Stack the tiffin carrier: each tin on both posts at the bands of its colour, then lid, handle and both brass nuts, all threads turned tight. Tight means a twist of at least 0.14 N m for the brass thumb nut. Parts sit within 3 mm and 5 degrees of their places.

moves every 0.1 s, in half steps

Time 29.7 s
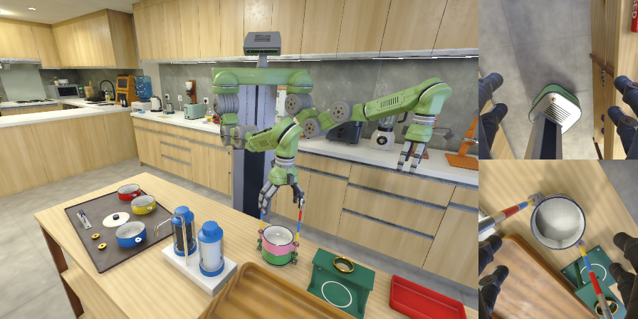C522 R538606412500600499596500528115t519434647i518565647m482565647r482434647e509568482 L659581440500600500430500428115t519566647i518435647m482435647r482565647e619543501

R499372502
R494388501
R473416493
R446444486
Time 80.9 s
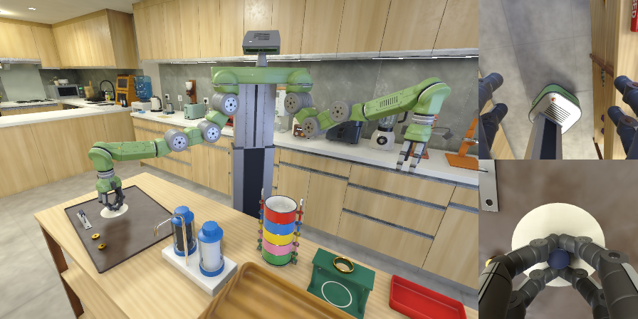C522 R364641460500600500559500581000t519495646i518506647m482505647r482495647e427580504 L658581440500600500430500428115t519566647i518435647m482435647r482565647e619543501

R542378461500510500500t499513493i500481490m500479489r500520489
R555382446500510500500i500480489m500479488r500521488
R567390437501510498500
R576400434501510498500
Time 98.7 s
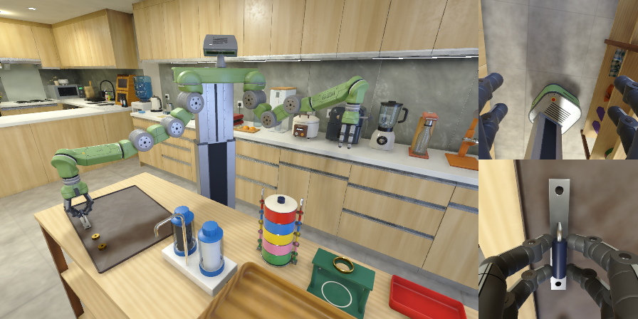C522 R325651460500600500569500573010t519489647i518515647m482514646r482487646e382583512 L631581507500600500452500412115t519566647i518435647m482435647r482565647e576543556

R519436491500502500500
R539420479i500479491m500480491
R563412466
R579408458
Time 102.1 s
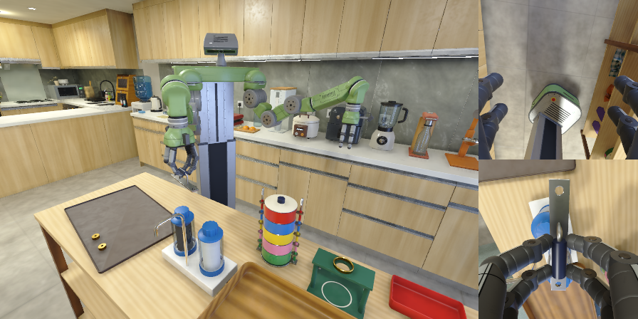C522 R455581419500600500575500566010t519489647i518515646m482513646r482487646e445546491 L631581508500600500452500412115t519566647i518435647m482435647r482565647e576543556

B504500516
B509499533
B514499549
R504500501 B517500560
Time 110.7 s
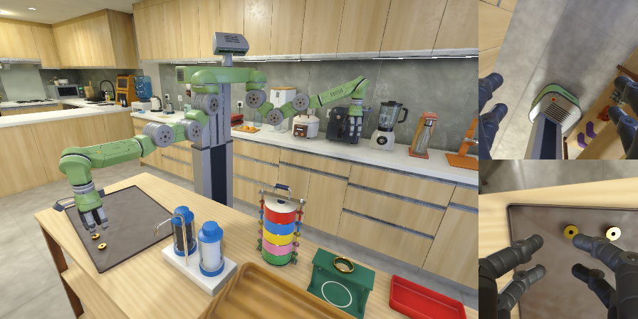C522 R374637413501600501422500562029t519478647i518523646m482522646r482478646e417565476 L660581558500600500486500401115t519566647i518435647m482435647r482565647e592543584

R473590535497486500500
R486566527497490500500
R496534517
hold
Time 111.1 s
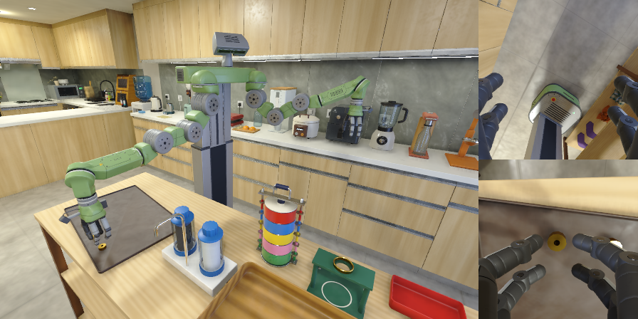C522 R371649418501600500418501557029t519478647i518523646m482522647r482478646e415573479 L660581558500600500486500401115t519566647i518435647m482435647r482565647e592543584

hold
hold
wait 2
R502498501
R503498502
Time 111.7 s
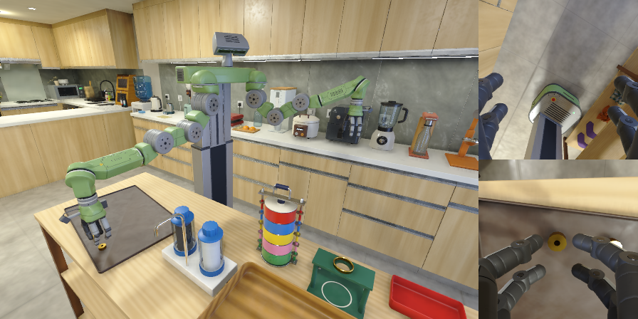C522 R371649418501600500418500557029t519478647i518523646m482522646r482478646e415574479 L660581558500600500486500401115t519566647i518435647m482435647r482565647e592543584

hold
hold
hold
R500522503t500501500i500499500m500499500r500501500
R502544504499500502500t500504499i500494499m500494499r500506499
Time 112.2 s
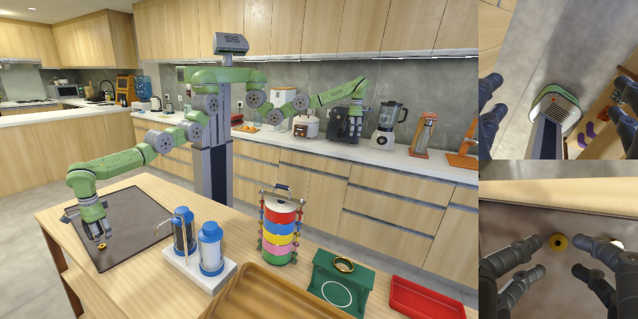C522 R371650418500600500418500557029t519478647i518523646m482522646r482478646e416574479 L661581558500600500486500401115t519566647i518435647m482435647r482565647e592543584

R502550504t500502500i500498500m500498500r500502500
R502542501t500502499i500497499m500497499r500503499
R500524503t500507498i500490497m500490497r500509497
Rt500501500i500499500m500499500r500501500
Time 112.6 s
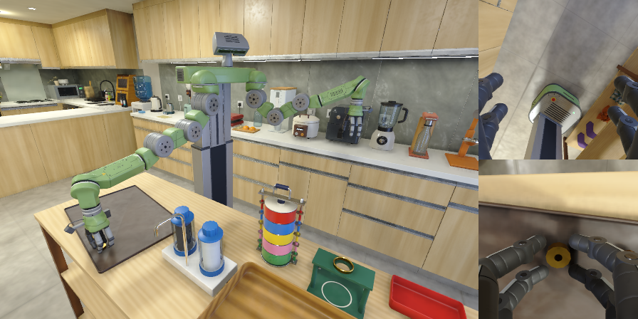C522 R371660418500600500418500557020t519482645i518517645m482517645r482483645e415577478 L660581558500600500486500401115t519566647i518435647m482435647r482565647e592543584

Rt500504499i500493498m500493498r500507498
Rt500497502i500504502m500504502r500496502
Rt500500502i500501502m500501502r500499502 Lt500496499i500501499m500501499r500497500
R499500502t500502501i500499502m500499502r500501502 Lt500491499i500507499m500507499r500491500
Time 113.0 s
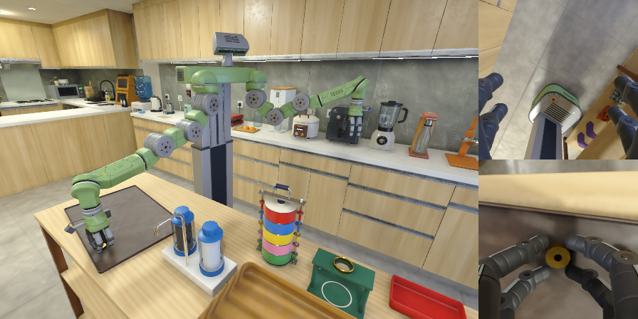C522 R371659418500600500418500557018t519482647i518516646m482516646r482484646e416578479 L661581558500600500486500401114t519565647i518435647m482435647r482565647e592543584

Rt500505500 Lt500488500i500511500m500511500r500488500
Rt500506500i500495500m500495500r500505500 Lt500491500i500512500m500512500r500488500
R500498503t500505500i500495500m500495500r500505500 Lt500494500i500512500m500512500r500488500
Rt500505500i500495500m500495500r500505500 Lt500496500i500512500m500512500r500488500
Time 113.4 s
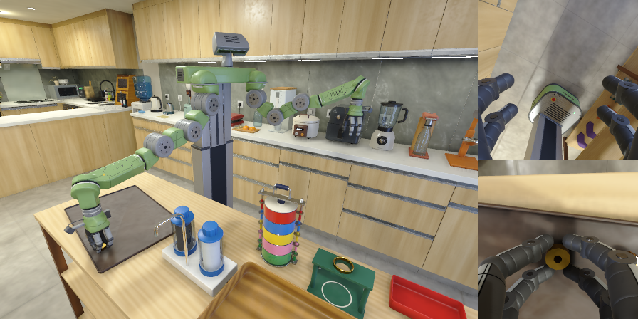C522 R371660418500600500418500557007t519489647i518512647m482512647r482488647e415578478 L660581558500600500486500401088t519552646i518448647m482448647r482551647e592543584

Rt500505500i500495500m500494500r500505500 Lt500496500i500512500m500512500r500488500
Rt500505500i500494500m500494500r500505500 Lt500494500i500512500m500512500r500488500
Rt500501499i500498499m500498499r500501499 Lt500492500i500512500m500512500r500488500
Rt500503498i500494497m500494497r500506497 Lt500491500i500512500m500512500r500488500
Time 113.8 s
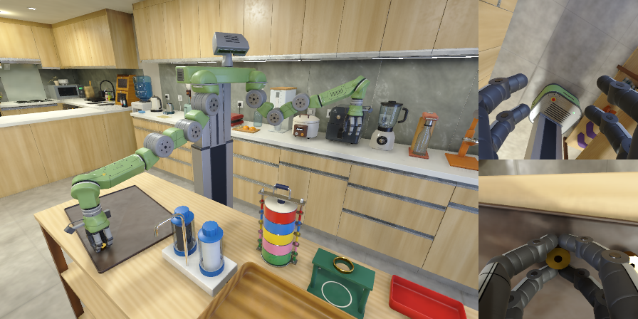C522 R371660418500600500418500557000t519493647i518508647m482507647r482492647e415578478 L660581558500600500486500401068t519546646i518462647m482462647r482537647e592543584

Rt500505497i500492496m500492496r500508496 Lt500491500i500512500m500512500r500489500
Rm500492496 Lt500489500i500505500m500505500r500495500
R500494503t500505498r500508497 L501500506500498500500t500488500i500505500m500505500r500495500
R500478503i500493497 L503500520500482500500t500488500i500503500m500503500
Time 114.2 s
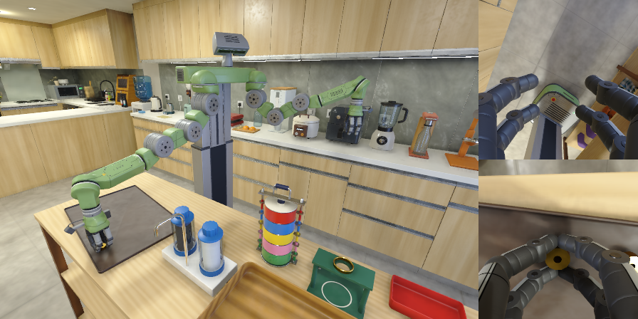C522 R371660418500600500418500557000t519493646i518507646m482506646r482493646e415578478 L661581558500600500487500401045t519533647i518472647m482472647r482527647e592543584

R502456501 L506498536500466500500t500498500i500507499m500507499r500494499
R510426500500502500500e513498506 L509498550500450500500t500499500i500502500m500502500r500499500
R521400498500506500500e518492506 L511500554500438500500t500498500i500502500m500502500r500498500
R537384492500510500500 L510500551500434500500t500493499i500505499m500505499r500494499
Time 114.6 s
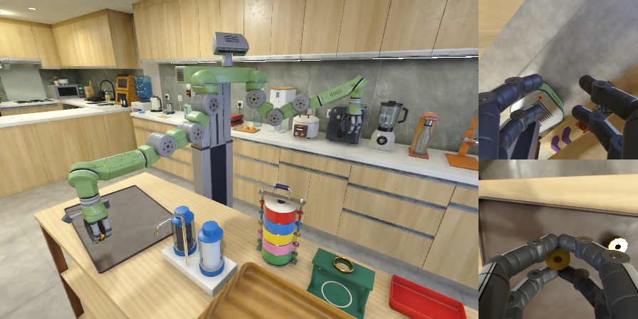C522 R373646417500600500419500559000t519493646i518507646m482506646r482493646e418577480 L662581566500600500521500402036t519528647i518476646m482476646r482524646e593545588

R555380485501510498500 L511498547500434500500t499500500i500499500m500499500r500501500
R572388482501512498500 L510502544500432500500t500499500
R582390477501514498500 L510500541500432500500
R592398477503514500500 L509498543500434500500t500499500
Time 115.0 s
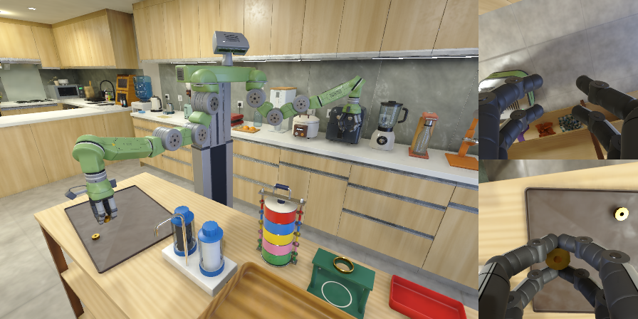C522 R387622413499600499425500566000t519493646i518506646m482506646r482493646e425570480 L665581576500600500566500424033t518525646i518476646m482476646r482524646e595546592

R598402476503516500500 L507496542500434500500
R603410475501516498500t499505498 L507496542500434500500
R606414475501516498500 L508496540500434500500
R611422475501516498500 L509496543500432500500
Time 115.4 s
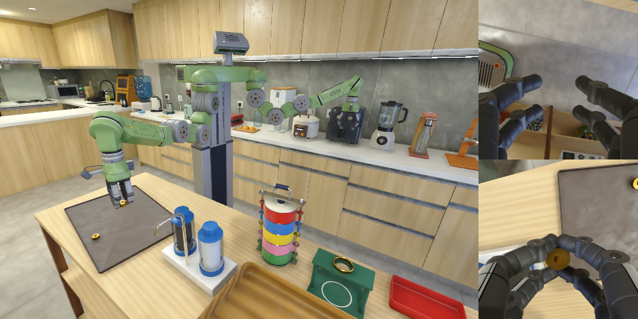C522 R408603407499600500433500574000t519494646i518507646m482506646r482493646e435560477 L666580584500600500593500464034t518525646i518475646m482475646r482524646e596546596

R616428475501516498500 L509494543500432500500
R619436474501516498500 L508494545500434500500
R621440475500516500500 L508492545500434500500
R624448478500516500500 L507492549500434500500
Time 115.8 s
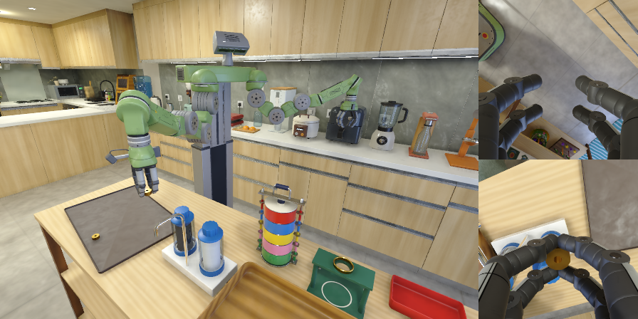C522 R434589401499600500442499582000t519494646i518507646m482506646r482493646e447551473 L668579593500600500599500513034t518525646i518475646m482475646r482524646e597544601

R625456479500514497500 L507490549500438500500
R629466481500514497500 L506488543500450500500
R629472481500514500500 L503490534500466500500
R628482483500512500500 L501494520500482500500
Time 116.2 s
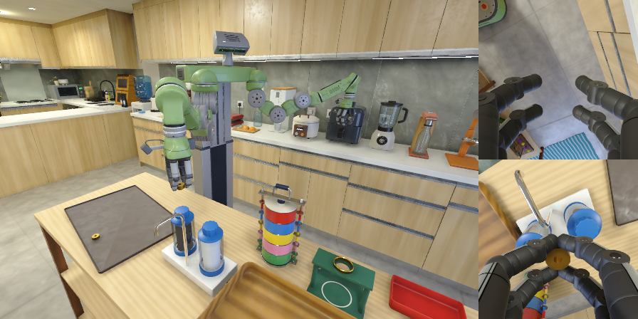C522 R461581397499600500451499587000t519494646i518507646m482506646r482493646e460545469 L670577602500600500587500549034t518525646i518475646m482475646r482524646e598542605

R622492484498510499500
R599500489498508499500
R568502494
R533500499
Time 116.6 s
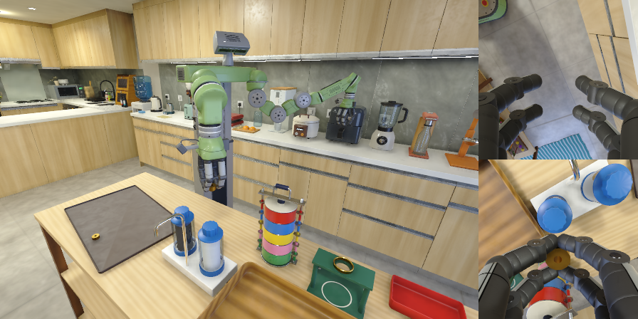C522 R483581394499600500457499590000t519494646i518507646m482506646r482493646e471545465 L671577602500600500586500551034t518525646i518475646m482475646r482524646e598542605

R508500503
hold
R496498502
hold
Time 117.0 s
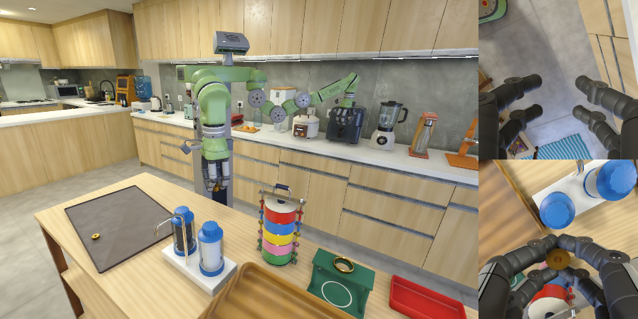C522 R485581394500600500456500590000t519494646i518507646m482506646r482493646e472545465 L670577602500600500586500551034t518525646i518475646m482475646r482524646e598542605

hold
hold
hold
R495498504 L497498505
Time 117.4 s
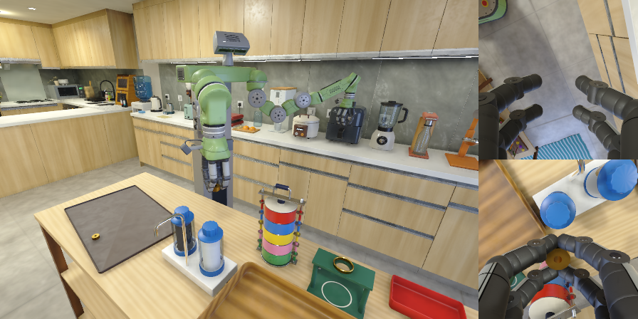C522 R485581393500600500456500590000t519494646i518507646m482506646r482493646e472545465 L670577602500600500586500551034t518525646i518475646m482475646r482524646e598542605

L498498506
hold
R498500503
L499500502
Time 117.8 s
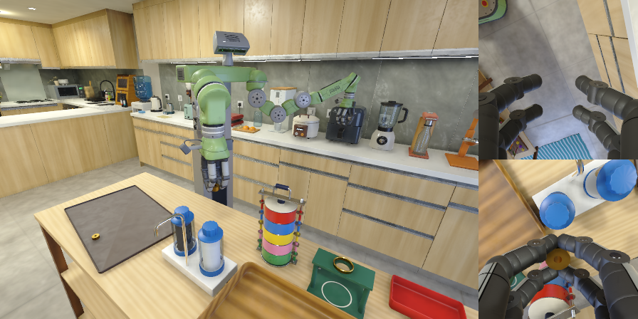C522 R484581394500600500456500590000t519494646i518507646m482506646r482493646e472545465 L670577603500600500586500551034t518525646i518475646m482475646r482524646e598542606

hold
hold
B500500496
B500501491
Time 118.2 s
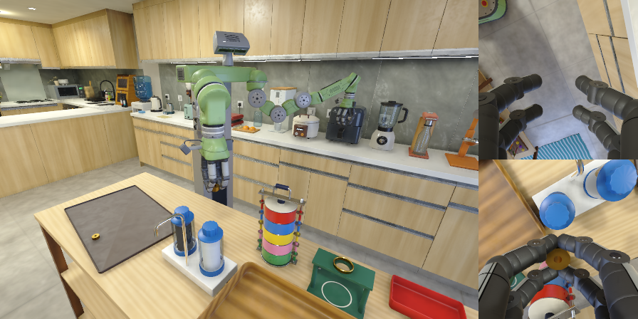C522 R484581394500600500457500590000t519494646i518507646m482506646r482493646e471546465 L671577602500600500586500550034t518525646i518475646m482475646r482525646e599542605

B500502485
B499502480
B499502475
B500503470
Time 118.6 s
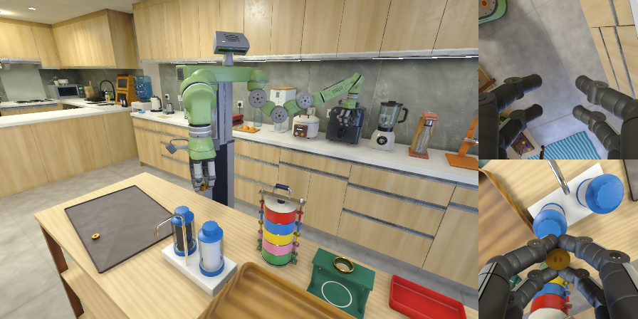C522 R473581394499600500462500592000t519494646i518507646m482506646r482493646e465546466 L672577592500600500589500546034t518525646i518475646m482475646r482524646e600542599

B500504465
B499504460
B499504455
B499505451
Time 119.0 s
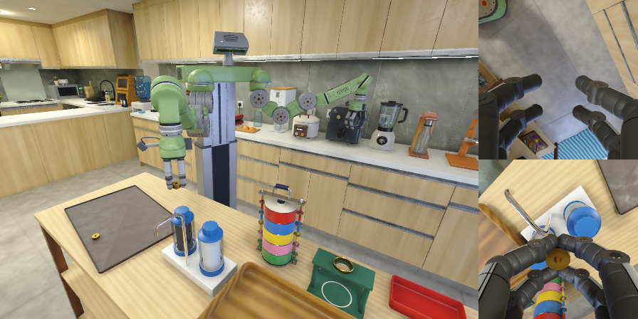C522 R452581398499600500473500596000t519494646i518507646m482506646r482493646e452546470 L672577571500600500594500535034t518525646i518475646m482475646r482524646e602542586

B499505446
B499506442
B500506438
B500507435
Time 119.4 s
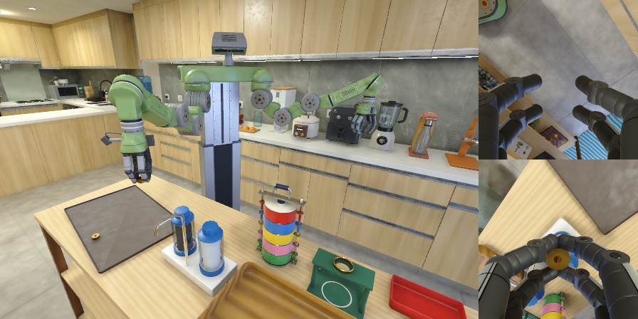C522 R422581407500600500489500599000t519494646i518507646m482506646r482493646e434546479 L668577540500600500598500518034t518525646i518475646m482475646r482524646e601542568

B499507431
B499507427
B499507425
B499507423
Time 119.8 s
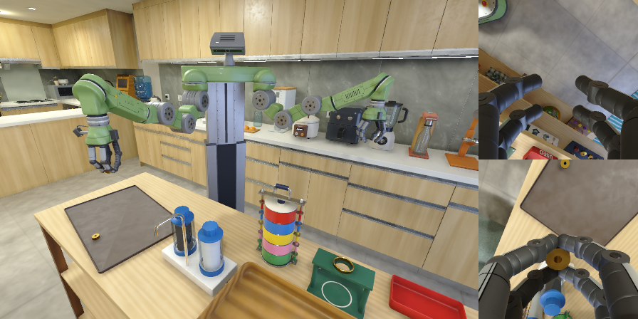C522 R387581425500600500511500599000t519494646i518507646m482506646r482493646e414546493 L656577504500600500600500497034t518525646i518475646m482475646r482525646e596542544

B499508420
B499508418
B499508416
B499508414
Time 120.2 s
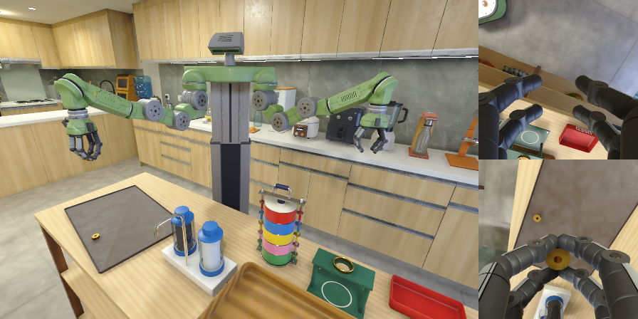C522 R353581455500600500534500594000t519494646i518507646m482506646r482493646e395546514 L633577466500600500596500473034t518525646i518475646m482475646r482524646e585542520

B499509413
B499509412
B499509412
B499509412
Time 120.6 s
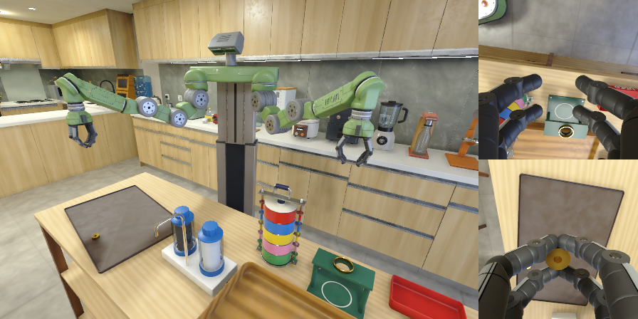C522 R326581495500600500558500582000t519494646i518507646m482506646r482493646e382546541 L599577433500600500586500449034t518525646i518475646m482475646r482525646e567542498

B499509412
B499508413
B499508414
B499508415
